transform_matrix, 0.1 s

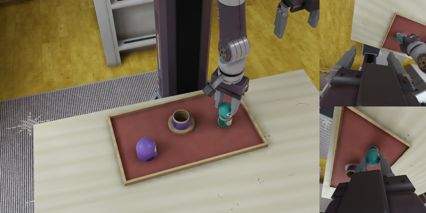R 483 -132 84, 1 0 -100, 84 54 0, 41. L 474 57 304, 0 0 -100, 0 -100 0, 94. Base. Camera 1114 -546 954, -62 20 -76, 37 93 -5
right matrix: -0.541 0.841 0.007 0.483 0.841 0.541 -0.003 -0.132 -0.006 0.004 -1.000 0.084; gripper: 0.041
left matrix: 1.000 -0.001 -0.002 0.474 -0.001 -1.000 -0.001 0.057 -0.002 0.001 -1.000 0.304; gripper: 0.094
base: 0.000 0.000 0.000

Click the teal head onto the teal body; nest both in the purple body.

right matrix: -0.548 0.837 0.006 0.483 0.837 0.548 -0.006 -0.132 -0.008 0.002 -1.000 0.075; gripper: 0.031
left matrix: 1.000 -0.001 -0.001 0.474 -0.001 -1.000 -0.002 0.057 -0.001 0.002 -1.000 0.304
